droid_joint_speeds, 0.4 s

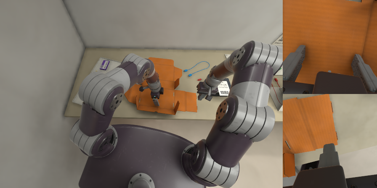R joints 10 40 21 93 -1 29 -12, 445 -260 106, -7 0 -100, 6 -100 -1, 0. L joints -21 38 60 57 36 24 -101, 434 -12 18, 0 -26 -97, -100 0 0, 93. Torso joints 750. Base. Camera 5 13 827, 47 10 -88, 22 -98 0

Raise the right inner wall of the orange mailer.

[0.14, 0.22, -0.03, -0.22, 0.01, 0.01, -0.14, 1.00, 0.00, 0.00, 0.00, 0.00, 0.00, 0.00, 0.00, 0.00, 0.000, 0.000, 0.000, 0.000]
